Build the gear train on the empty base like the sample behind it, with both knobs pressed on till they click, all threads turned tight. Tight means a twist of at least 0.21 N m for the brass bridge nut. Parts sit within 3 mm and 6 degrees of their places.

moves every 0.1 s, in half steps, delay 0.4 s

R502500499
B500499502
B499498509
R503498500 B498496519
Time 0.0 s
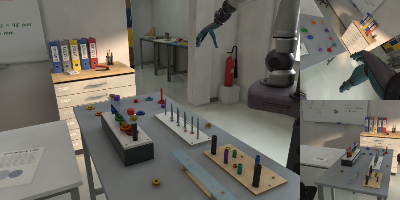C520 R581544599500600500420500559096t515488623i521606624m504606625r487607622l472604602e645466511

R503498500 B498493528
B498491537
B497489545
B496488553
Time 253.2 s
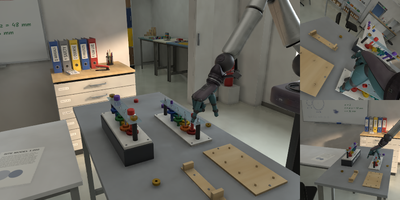C520 R552599470504600491409500458071t515488623i515605624m506543574r490540566l479539560e623479517

R543524620505464503500t501510485i501488483
R542546616505464503500t501512489i501490488
R540562610505466503500t500505495i500497495e510548578
R538576601504468505500i500497499e500558581
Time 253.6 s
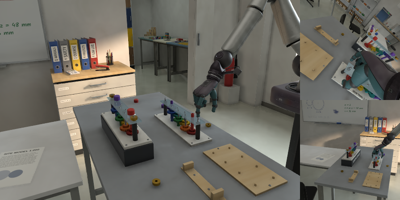C520 R558598487503600494418499443043t515507620i515587623m506543574r490540566l479539560e632480528

R533584590503472503500t500501499i500498499e493564576
R525582568504480502500t500504499i501495499m500500498r500500498l500501498e490564566
R516570541503488500500t500501500i500499500m500500499r500500499l500500499e487556550
R510544518t500504499i500496499m500500498r500500498l500500499e489534527
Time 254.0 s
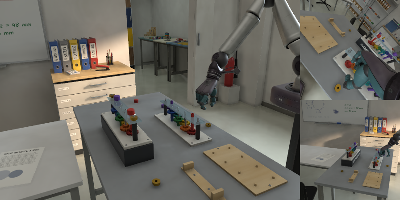C520 R565606507501600498432499427026t516519607i516576608m506543574r490540566l479539560e635488543

R504518505t500499500i500499500m500500501r500500501l500500501
Rt500502499i500496499m500500499r500500499l501500499
Rt501499501i500502501m500500502r500500501l501500501
Rm500500501
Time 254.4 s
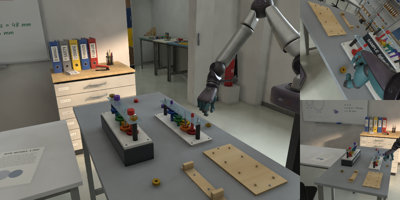C520 R569620519500600499441500419022t516521606i517573607m506543573r490540565l478539559e633498553

Rt500499501l500500501
hold
hold
R500500497
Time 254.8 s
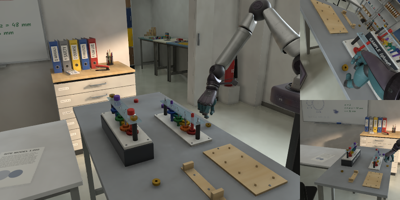C520 R569622519500600500441500419020t517522606i517571607m506543574r490540565l479539559e632498553

hold
hold
hold
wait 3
R495518488
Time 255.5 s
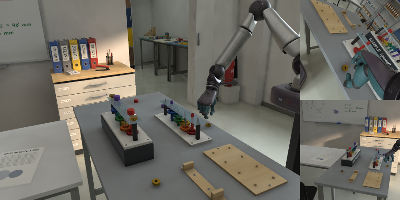C520 R569622519500600500441500419022t516521607i517573608m506543574r490540566l479539559e632498553

R490538479501498502500
R492556481
R495558491t501506500i501494500
R499542496t501512500i501488500
R500522497i501488500
Ri500495500
Rt500498498i501497498
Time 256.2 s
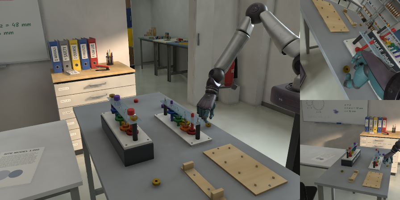C520 R567629517500600500442500418022t516521607i517573608m506543574r490540566l479539559e628506557

Rt500503496i501492495m500500497r500500498l500500498
Rt501510494i503486492r500500497
Rt501513495m500500497l501500497
Rt501514495i503484493m500500497r500500497
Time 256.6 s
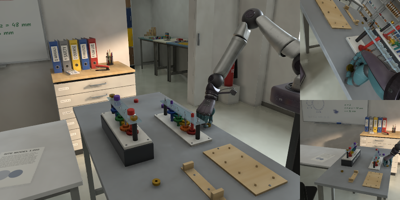C520 R567633516500600500442500419011t517529608i517565609m506543574r490540566l479539559e627508558

Rm500500497r500500497l501501497
R502496499m500500497
R502474499m500500497r500500497l500500498
R499448496i503484491m500500497l500500498
